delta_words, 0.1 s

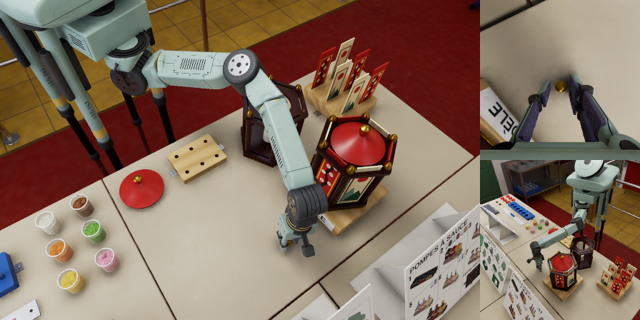R 155 881 310, 0 100 0, -97 0 -25, 34. Base. Camera 902, 1 84 55, 100 -2 0

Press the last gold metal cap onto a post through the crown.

R down 1 tipaway 0 B500500500
